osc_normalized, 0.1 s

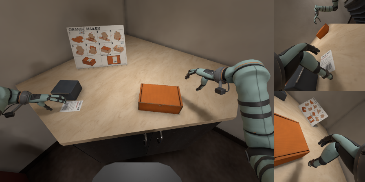R 480 -272 173, 22 13 -97, 84 48 25, 63, tips 12 1 105, 17 77 105, 3 77 105. L 431 434 51, 12 -36 -92, -29 88 -38, 80, tips 13 8 104, 17 -85 105, 4 -85 105. Base. Head 0 45. Camera 104 1 533, 67 0 -74, 0 -100 0

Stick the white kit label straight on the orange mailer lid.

[0.000, 0.000, 0.000, 0.000, 0.000, 0.000, -0.56, 0.000, 0.000, 0.000, 0.000, 0.000, 0.000, 0.000, 0.000, 0.000, 0.001, -0.002, -0.003, -0.010, -0.009, 0.000, -0.39, 0.000, -0.030, 0.002, -0.001, 0.010, 0.000, 0.000, 0.022, 0.000, 0.000, 0.000, 0.000, 0.000, 0.000]
